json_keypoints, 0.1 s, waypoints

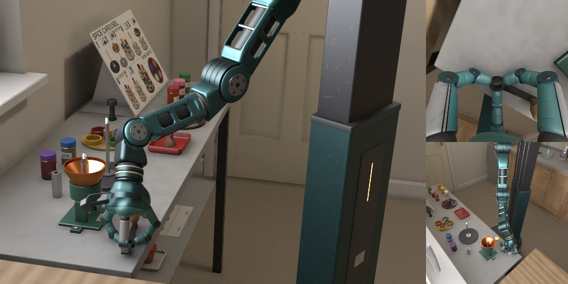R 122 505 -3, 0 0 -100, 62 -79 0, 23, tips 0 -19 136, 17 10 136, -18 10 136. Base. Camera -842 1385 774, 60 -71 -38, -76 -65 4
{"arm": {"points": [121.5, 504.9, 117.3, 108.2, 522.1, -2.7, 134.8, 488.2, -2.7], "thumb": [0.0, -18.9, 135.9], "index": [17.4, 10.0, 135.9], "middle": [-17.7, 10.2, 135.8]}, "base": [0.0, 0.0, 0.000]}

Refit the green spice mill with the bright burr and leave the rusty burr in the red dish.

{"arm": {"points": [121.3, 504.9, 115.3, 110.6, 517.7, -4.8, 132.0, 490.3, -4.5], "thumb": [0.0, -15.9, 133.9], "index": [10.4, 6.0, 131.9], "middle": [-10.7, 6.2, 131.8]}, "base": [0.1, 0.0, 0.000]}
